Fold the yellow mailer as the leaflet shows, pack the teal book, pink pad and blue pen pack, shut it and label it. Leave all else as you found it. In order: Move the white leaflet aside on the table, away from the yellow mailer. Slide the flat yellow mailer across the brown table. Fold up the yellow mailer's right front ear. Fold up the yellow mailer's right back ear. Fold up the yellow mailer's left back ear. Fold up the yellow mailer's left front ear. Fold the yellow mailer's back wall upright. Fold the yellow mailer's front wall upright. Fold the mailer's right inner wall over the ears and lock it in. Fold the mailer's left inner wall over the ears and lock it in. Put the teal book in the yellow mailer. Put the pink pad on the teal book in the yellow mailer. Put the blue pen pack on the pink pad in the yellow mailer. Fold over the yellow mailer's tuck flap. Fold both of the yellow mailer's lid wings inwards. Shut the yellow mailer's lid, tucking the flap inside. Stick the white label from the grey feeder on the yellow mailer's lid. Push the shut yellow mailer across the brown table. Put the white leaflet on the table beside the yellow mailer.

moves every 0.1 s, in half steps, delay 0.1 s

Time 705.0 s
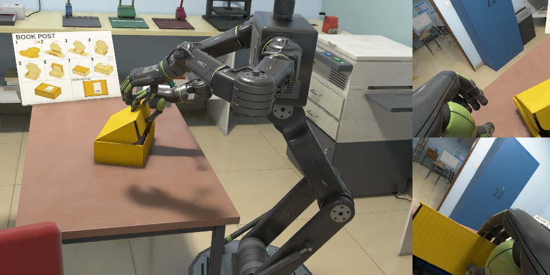C523 R456657644440579490420440505044t516518624i521577625m504578625r487577621l473576609e493624723 L458625595480595523597523491027t515475624i521432625m504432625r488431622l473429609e532587516

R500502502500500502500t499504500i500497500m500497500 L502468490478532499500e504480500
R500502502t500503500i500499500m500498500 L500480492480532499500e502480500
Rt500502500 L500498492480532499500i500499500e498490502
Rm500499500 L500518492480530497500
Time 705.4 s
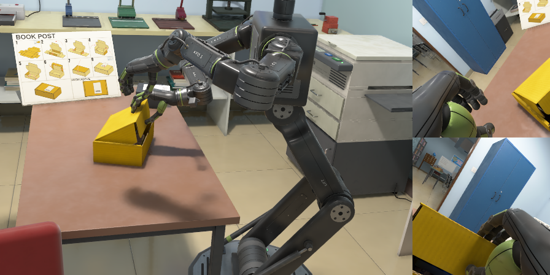C523 R456657644438577490422438505043t516518625i521576625m504577625r487577621l473573609e494625723 L458619592485598513592519465029t515475624i521431625m504431625r488431622l473429609e533583515

Rt500501500i500499500 L500542490480528497500
L500562492480528499500
L502582492482528499500
Ri499500500 L502596492482528499500
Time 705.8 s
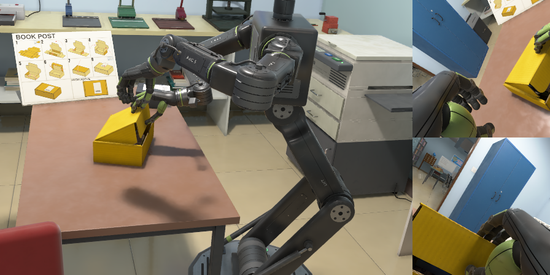C523 R456658644438578490422438505044t516517625i521576625m504577625r487576621l473573609e494625723 L458627589488599501582511443029t515475624i521430625m504431625r488431622l473429609e532584516

L500606492482526499500
Rt500501500 L500610492482526499500
Ri501500500 L502586494486520500500
L502540498494510502500
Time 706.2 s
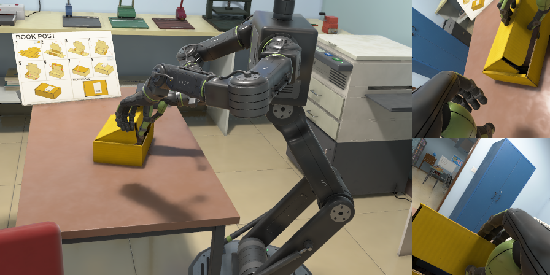C523 R456658644438578490422438505045t516517625i520576625m504577625r487576621l473573609e494625723 L458650587488599491569502427029t515475624i521430625m504431625r488431622l473429609e529590517

hold
hold
hold
hold
